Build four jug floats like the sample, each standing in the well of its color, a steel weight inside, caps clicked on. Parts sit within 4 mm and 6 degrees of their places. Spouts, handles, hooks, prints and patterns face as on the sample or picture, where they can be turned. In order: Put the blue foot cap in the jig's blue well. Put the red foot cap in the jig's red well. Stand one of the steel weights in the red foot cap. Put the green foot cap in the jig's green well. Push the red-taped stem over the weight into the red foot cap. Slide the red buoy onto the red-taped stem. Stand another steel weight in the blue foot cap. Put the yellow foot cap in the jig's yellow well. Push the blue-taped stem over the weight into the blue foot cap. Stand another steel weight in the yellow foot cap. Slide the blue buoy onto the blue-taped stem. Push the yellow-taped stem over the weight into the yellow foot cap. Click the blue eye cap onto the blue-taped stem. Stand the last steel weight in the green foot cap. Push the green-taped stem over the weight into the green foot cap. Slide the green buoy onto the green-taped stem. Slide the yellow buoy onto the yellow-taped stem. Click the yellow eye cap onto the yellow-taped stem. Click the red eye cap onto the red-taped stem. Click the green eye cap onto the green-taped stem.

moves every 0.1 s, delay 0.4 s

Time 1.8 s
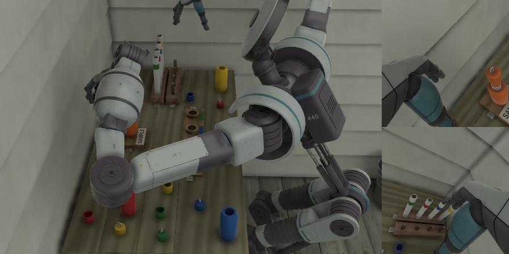C537 R498720728500600501411500545119t521486652i530630654m506630655e636646719 L424741611500600500589500455119t522514652i530370654m506370654e440726490

hold
B497499503
B488498510
B476496519
B463494529
B452492538
B444490545
B438488549
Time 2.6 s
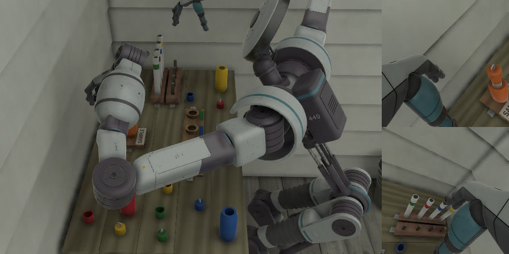C537 R498720727500600500410500543119t521486652i530630654m506630655e636646719 L425742608500600500590500457119t522514652i530370654m506370654e442726488

B435486553
B433486554
B434487553
B438488550
